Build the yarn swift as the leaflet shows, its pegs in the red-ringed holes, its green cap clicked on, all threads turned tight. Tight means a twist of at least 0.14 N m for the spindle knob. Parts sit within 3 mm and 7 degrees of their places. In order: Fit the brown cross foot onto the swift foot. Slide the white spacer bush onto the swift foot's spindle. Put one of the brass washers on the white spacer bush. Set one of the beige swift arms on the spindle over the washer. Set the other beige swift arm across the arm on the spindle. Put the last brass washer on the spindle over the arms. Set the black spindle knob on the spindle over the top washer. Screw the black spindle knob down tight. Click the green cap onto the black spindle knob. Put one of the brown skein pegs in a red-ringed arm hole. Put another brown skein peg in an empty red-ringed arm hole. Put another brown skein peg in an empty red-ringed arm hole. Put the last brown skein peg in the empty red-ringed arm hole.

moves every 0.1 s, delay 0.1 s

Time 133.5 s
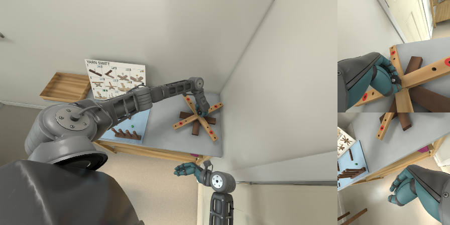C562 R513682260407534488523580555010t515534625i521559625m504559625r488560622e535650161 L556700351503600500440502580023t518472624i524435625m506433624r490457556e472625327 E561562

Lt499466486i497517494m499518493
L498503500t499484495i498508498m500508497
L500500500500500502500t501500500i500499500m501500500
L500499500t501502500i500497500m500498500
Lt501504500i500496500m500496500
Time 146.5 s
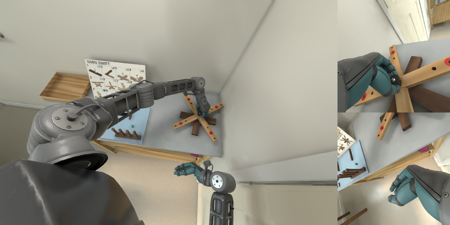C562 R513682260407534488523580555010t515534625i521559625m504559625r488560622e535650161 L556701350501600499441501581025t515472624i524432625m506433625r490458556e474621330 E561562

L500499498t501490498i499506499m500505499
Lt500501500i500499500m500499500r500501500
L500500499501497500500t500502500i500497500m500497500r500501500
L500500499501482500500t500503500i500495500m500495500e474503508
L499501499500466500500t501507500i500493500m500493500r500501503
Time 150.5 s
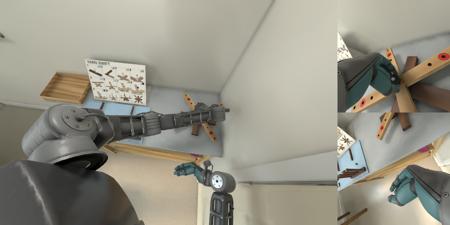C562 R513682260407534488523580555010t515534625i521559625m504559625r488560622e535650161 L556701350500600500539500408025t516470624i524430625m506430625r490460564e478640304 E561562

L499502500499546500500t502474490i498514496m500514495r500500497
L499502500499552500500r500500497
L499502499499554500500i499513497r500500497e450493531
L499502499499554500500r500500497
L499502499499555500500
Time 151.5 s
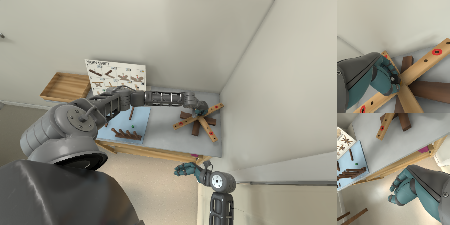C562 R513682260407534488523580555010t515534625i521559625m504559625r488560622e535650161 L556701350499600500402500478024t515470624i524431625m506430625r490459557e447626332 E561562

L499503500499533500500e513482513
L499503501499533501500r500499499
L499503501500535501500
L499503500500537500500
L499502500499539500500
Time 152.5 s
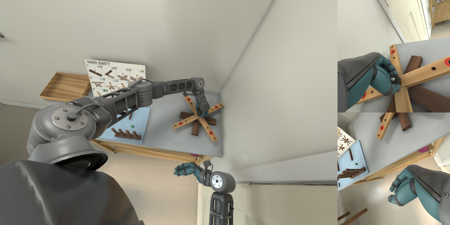C562 R513682260407534488523580555010t515534625i521559625m504559625r488560622e535650161 L556701351501600500441500581024t516470624i524431625m506430625r490457556e473620331 E561562

hold
L500500498t500480493i498510497m500510497
L500498497t500493498i499503499m500503499
Lt500501500i500499500m500499500
L501499499500498500500t500503500i500497500m500497500
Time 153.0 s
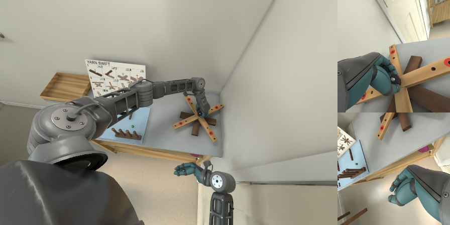C562 R513682260407534488523580555010t515534625i521559625m504559625r488560622e535650161 L556701350500600500441500581027t516472624i524430625m506429625r490457556e473620331 E561562

L501499500500484500500t500504500i500495500m500495500
L501500499500469500500t500510500i500493500m500493500r500502504
L499501499500462499500t499510500i500497500m500498500r500503506e456504511
L500500499500461499500t499506500r500502508
L499500499500462499500t500501500
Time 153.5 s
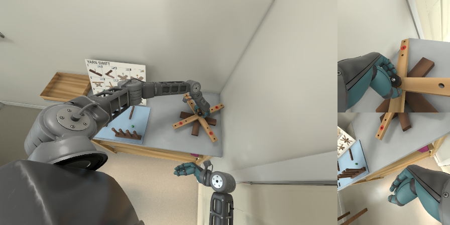C562 R513682260407534488523580555010t515534625i521559625m504559625r488560622e535650161 L556700350499600500409499541044t515483624i524424625m506424625r490460562e457621335 E561562

L500500498500465499500t500499500r500500504e476500502
L500500498500467499500
L501500499499468499500
L501500499499468500500
L501500499500467500500
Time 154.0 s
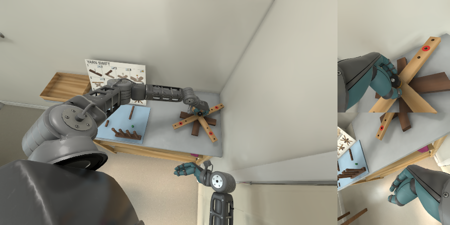C562 R513682260407534488523580555010t515534625i521559625m504559625r488560622e535650161 L556701350500600499402499481042t515482624i524424625m506425625r490460566e448623334 E561562

L501500499501463500500
L500501500501457500500
L501500500501452500500
L501500500501450500500
L501499501501449500500
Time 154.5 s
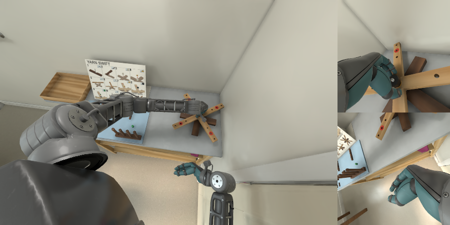C562 R513682260407534488522580555010t515534625i521559625m504559625r488560622e535650161 L556701349500600499444499417042t515482624i524424625m506425625r490460566e452636321 E561562

L501500501501449500500e539515472
L501500501501449500500
L501499501501449501500
L500499500500451501500
L500500500500455501500
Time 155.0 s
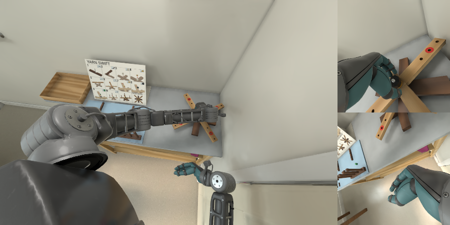C562 R513682260407534488523580555010t515534625i521559625m504559625r488560622e535650161 L556701350501600500533499405042t515482624i524424625m506425625r490460566e475640307 E561562

L500500500500464501500
L500500499500481501500
hold
hold
hold
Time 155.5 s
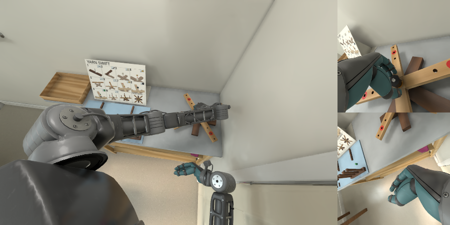C562 R513682260407534488522580555010t515534625i521559625m504559625r488560622e535650161 L556701349500600499562500421042t515482624i524424625m506425625r490460566e485637303 E561562

hold
L501500500500500500500t500497500i500503500m500503500
L501500500500499500500t500496500i500504500m500504500
Lt500496500i500504500m500504500
Lt500496500i500504500m500504500
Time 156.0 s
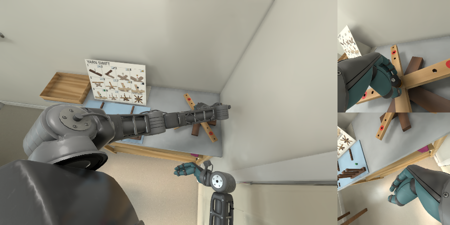C562 R513682260407534488523580555010t515534625i521559625m504559625r488560622e535650161 L556701349500600499562500422035t515478624i524428625m506428625r490460566e486636303 E561562

L500500499t500496500i500504500m500504500
Lt500496500i500504500m500501500
Lt500496500i500504500m500499500
L500501499500502500500t500496500i500499500
L500502499500506500500t500501500i499501500
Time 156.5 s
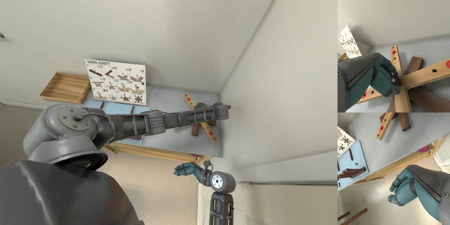C562 R513682260407534488523580555010t515534625i521559625m504559625r488560622e535650161 L556701349500600500561500421028t516473624i524431626m506429625r490460566e486637303 E561562

L500503499500512500500t500492498i499507499m500506499r500500499
L500503499500524500500t501481494i498512497m500510497r500500497e473508511
L499502499500537500500t502477492i498513496m500512496
L499502499500548500500t502476492i498513496m499512496r500500497
L499502500499553500500t502475491i498513496m499512496r500500497
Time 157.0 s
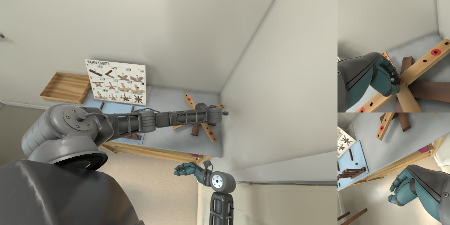C562 R513682260407534488523580555010t515534625i521559625m504559625r488560622e535650161 L556701349500600500523500403024t516471624i523433625m506431625r490460563e475640307 E561562

L499502500499555500500
L499502500499556500500i499513496r500500497e455485534
L498502500499556500500
L498502501499555500500r500499497
L499502501499549500500
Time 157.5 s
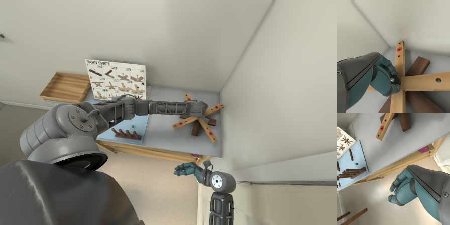C562 R513682260407534488523580555010t515534625i521559625m504559625r488560622e535650161 L556701350499600500430500429024t516471624i524434625m505432625r490460559e451635323 E561562

L499502502499542500500
L499502502499538500500r500499499
L499502503499534500500
L499502503500531500500e511482513
L499502503500530500500r500499499
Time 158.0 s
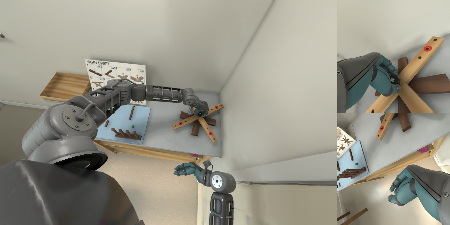C562 R513682260407534488523580555010t515534625i521559625m504559625r488560622e535650161 L556701350499600500400499494024t516471624i524434625m506432624r490458557e448623335 E561562

L499502504500532500500
L500502504500535501500
L500502503500537501500
L500502503499539500500t499475490
L500502503499541501500
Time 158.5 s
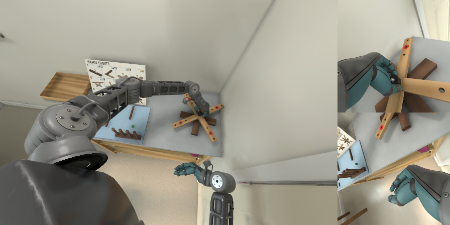C562 R513682260407534488523580555010t515534625i521559625m504559625r488560622e535650161 L556701350500600501415500553023t517471624i524433625m506432624r490457556e458621335 E561562

L500501502500534501500
L500501501500518500500
L499501501
hold
hold
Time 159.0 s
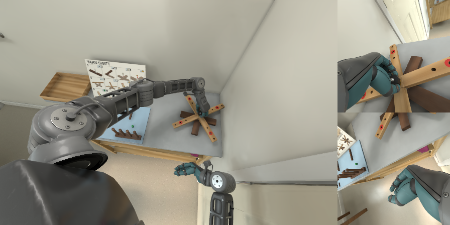C562 R513682260407534488523580555010t515534625i521559625m504559625r488560622e535650161 L556701350501600500442501581023t516471623i524433625m506431625r490457556e474620331 E561562

L501499500t500487496i499506498m500506498
L502497499500499501500t500499500i500500501m500501500
Lt500502500i500498500m500498500
L502498500500497500500t500503500i500496500m500496500
L501499500500483500500t500508500i500492500m500492500r500501502
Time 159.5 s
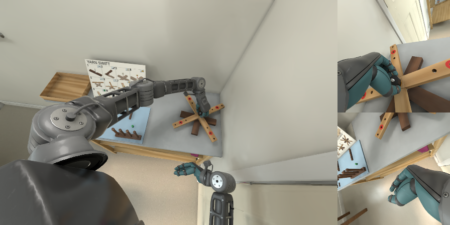C562 R513682260407534488523580555010t515534625i521559625m504559625r488560622e535650161 L557700350500600500440500580030t516475624i524431625m506429625r490457556e474619331 E561562

L500500499500468500500t499508500i500494500m500495500r500501505e459504512
L498501499500461500500t499507500m501498500r500501506
L499501499501461499500t500502500r500501506
L500501499500463499500r500501505
L500501498500466499500
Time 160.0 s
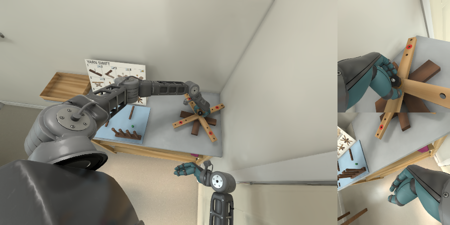C562 R513682260407534488523580555010t515534625i521559625m504559625r488560622e535650161 L557700350499600501406499534043t515483624i524425625m506425625r490459563e457620336 E561562

L500500499500468499500
L501499498499470499500r500500501
L500500498499469500500e490511492
L500501498500467500500
L501501499500466500500
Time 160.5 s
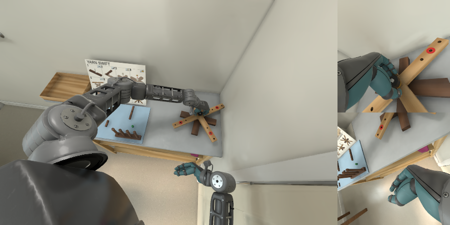C562 R513682260407534488523580555010t515534625i521559625m504559625r488560622e535650161 L557701350499600500404499471042t515482624i524425625m506425625r490460566e448623334 E561562

L501500501501461500500
L501499501501453500500
L501499500501448499500e522526472
L501500500501446500500
L502499501501446500500
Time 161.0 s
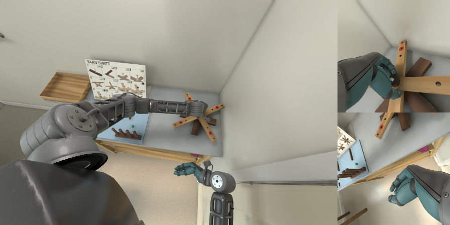C562 R513682260407534488522580555010t515534625i521559625m504559625r488560622e535650161 L557701350501600499450500413042t515482624i524425625m507425625r490460566e452634325 E561562

L502500500501446500500e547511471
L500500500501447501500
L500499501501447501500
L501499500500449501500
L501500500500453501500
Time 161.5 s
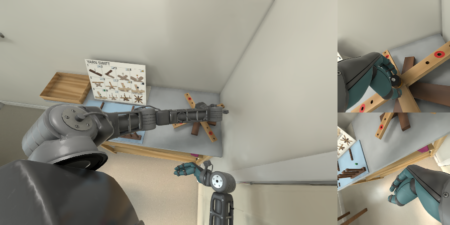C562 R513682260407534488522580555010t515534625i521559625m504559625r488560622e535650161 L556701350501600500544500410042t515482624i524425625m507425625r490460566e476638309 E561562

L500500500500467501500
hold
L499500499500497500500
hold
hold
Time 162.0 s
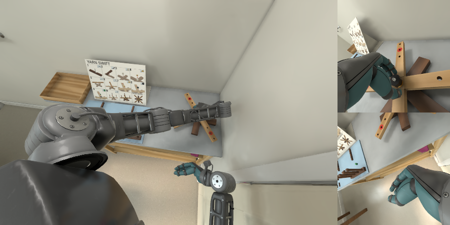C562 R513682260407534488523580555010t515534625i521559625m504559625r488560622e535650161 L557701350500600500575500434042t515482624i524425625m507425625r490460566e491632304 E561562

L500500500t500496500i500504500m500504500
hold
L499501500t500496500i500504500m500504500
Lt500497500i499499500m500504500
Lt499497500m500504500
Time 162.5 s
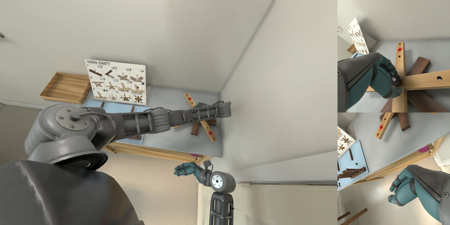C562 R513682260407534488523580555010t515534625i521559625m504559625r488560622e535650161 L556701350500600500575500433034t516478624i524429625m506429625r490460566e491632304 E561562

Lt499497500m500504500
L500501500t500497500m500499500
Lt500497500
L500501499500503500500t500497500
L500502499500508500500t500496499i500502500m500503499
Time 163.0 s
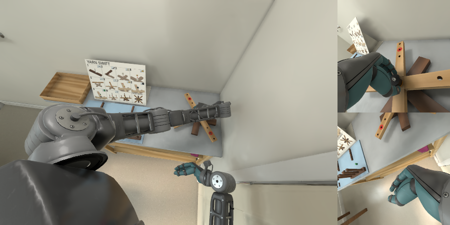C562 R513682260407534488523580555010t515534625i521559625m504559625r488560622e535650161 L556701350500600500574500433031t515474624i523427625m506429625r490460566e491632304 E561562

L500503500500518500500t501488497i500506499m500508498r500500497
L500502500500531500500t501490497e467514512
L499502500500542501500t501489497r500500497
L499502499500548501500t501487497i499507499m500508498r500500497
L500502499499551500500t501484495i499508498m499509497
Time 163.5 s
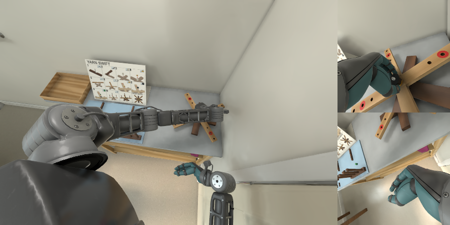C562 R513682260407534488523580555010t515534625i521559625m504559625r488560622e535650161 L556702350499600500532500405027t515471623i524429625m506431625r490459562e478638308 E561562

L500502499499553500500t501481494i499509498m499510497r500500497e450496530
L500502498499553500500t502479493i499510498m500511496r500499497
L500502498499552500500t503477492i499512497m500513496
L499502498498552500500r500499498
L499502498498553500500t503476492i498513497m500514496r500499498e477472531
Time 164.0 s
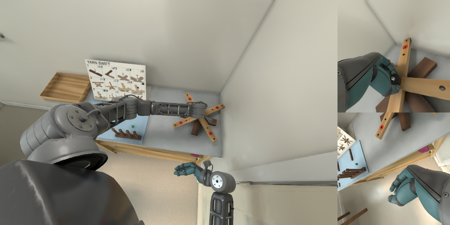C562 R513682260407534488523580555010t515534625i521559625m504559625r488560622e535650161 L556701350499600500435500424025t515471623i524429625m505432624r490458558e451633325 E561562

L499502499499548500500t503476491
L498502501499540500500
L498503500499535500500
L498503501499532500500
L498502501499530500500
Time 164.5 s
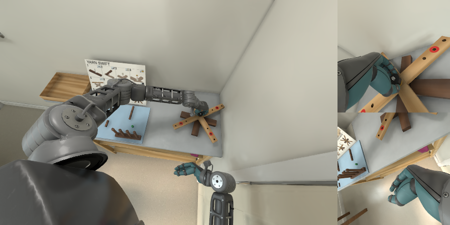C562 R513682260407534488523580555010t515534625i521559625m504559625r488560622e535650161 L557701350500600500401500488025t516470623i523429625m506432625r490458556e449620336 E561562

L497502501500530501500
L498502501500530501500
L498502501500533501500
L498502501499536501500
L499502501499538501500
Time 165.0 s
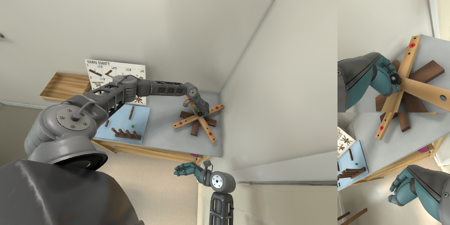C562 R513682260407534488523580555010t515534625i521559625m504559625r488560622e535650161 L556701350500600500411500545025t516470623i523429625m506432625r490458556e458620336 E561562

L499502501500539501500
L498501501500536501500
L498501501500522501500t501477492r499499499
hold
L498501501
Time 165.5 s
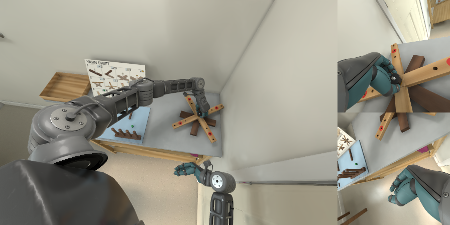C562 R513682260407534488523580555010t515534625i521559625m504559625r488560622e535650161 L556701350501600500441501581025t516470623i523429625m506432625r489457556e474619332 E561562

hold
hold
L499499498t500484495i499509498m500508497
L499497496500499501500t500496499i500502499m500502499
Lt500501500i500498500m500499500
L501498498500497500500t501503500i500496500m500497500
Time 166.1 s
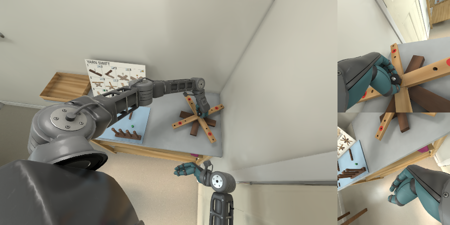C562 R513682260407534488523580555010t515534625i521559625m504559625r488560622e535650161 L556701350500600500441500581026t515472624i524429625m506432625r489457555e473619332 E561562

L502499500500483500500t500508500i500493500m500494500r500501501e479499509
L500500499500468500500t500509500i500495500m500494500r500501505
L498501499500462500500t499508500i500500501r501503506
L499501499501462499500t500503500i500502500m501498500r501502507
L500500499501464499500i500502500r500501505
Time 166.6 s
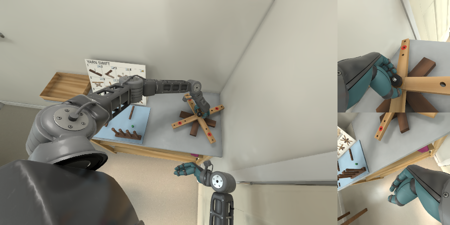C562 R513682260407534488522580555010t515534625i521559625m504559625r488560622e535650161 L556701349499600500412499547043t515482624i524423626m506425625r490459561e457618337 E561562

L500500499500467499500r500500504
L500500498499470499500
L500500498499471499500
L500500498500470499500
L501500499500469500500
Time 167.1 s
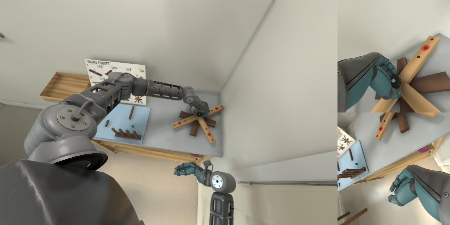C562 R513682260407534488523580555010t515534625i521559625m504559625r488560622e535650161 L556701349500600500400500491043t515482624i524424625m507424625r490460566e449618338 E561562

L502500499500468500500
L501500500500463500500
L501500500501456500500
L501500500501450500500
L501500500501448499500
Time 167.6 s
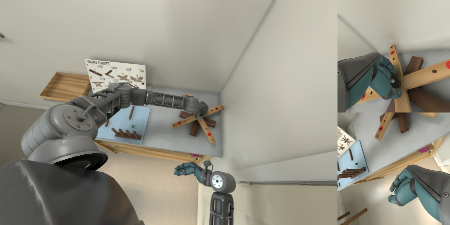C562 R513682260407534488522580555010t515534625i521559625m504559625r488560622e535650161 L556701349499600499423499436043t515482624i524424625m507424625r490460566e449627331 E561562

L501500501501447500500
L500500501501447500500
L501499500501447500500e548508470
L500500500501448501500
L501499500501450501500
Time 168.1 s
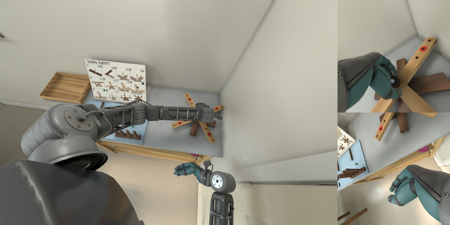C562 R513682260407534488523580555010t515534625i521559625m504559625r488560622e535650161 L556701349501600500509499400043t515482624i524425625m507424625r490460566e467638315 E561562

L501500500500454501500
L500500499500464501500
L500500499500482501500
hold
L499500500500500500500
